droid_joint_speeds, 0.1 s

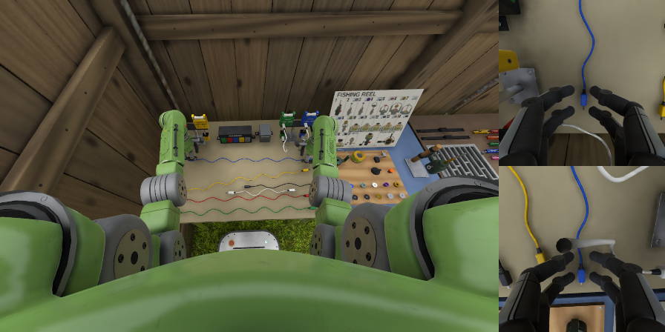R joints 16 0 54 32 33 -105 20, 527 -321 28, 0 0 -100, 100 -4 0, 22, tips 19 -19 147, 18 19 147, -18 19 147, -18 -19 147. L joints 9 1 62 24 33 -105 22, 550 275 56, 1 0 -100, -100 3 -1, 22, tips 18 19 146, 18 -19 147, -18 -19 146, -18 19 147. Torso joints 786. Base. Camera 97 -3 812, 44 -2 -90, -4 -100 0

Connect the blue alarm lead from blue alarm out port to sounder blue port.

[0.00, 0.07, -0.12, -0.03, -0.04, 0.09, -0.13, 0.82, 0.000, 0.000, 0.000, 0.000, 0.000, 0.000, 0.000, 0.000, 0.000, 0.000, 0.000, 0.000, 0.00, 0.06, -0.24, 0.00, -0.11, 0.24, -0.12, 0.83, 0.000, 0.000, 0.000, 0.000, 0.000, 0.000, 0.000, 0.000, 0.000, 0.000, 0.000, 0.000, 0.000, 0.000, 0.000, 0.00]
